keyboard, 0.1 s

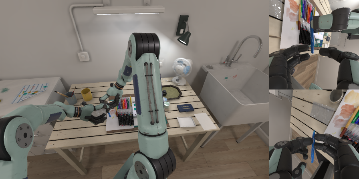R -200 679 566, -53 82 -24, 73 58 36, 2, tips 0 -15 159, 15 10 160, -15 11 160. L -181 664 490, 73 57 36, 51 -82 26, 27, tips 0 26 158, 15 -24 160, -15 -24 160. Camera 839, 0 67 74, 100 0 0

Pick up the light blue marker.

R> x2 L> d4 f7 w2 i1 j1 x1
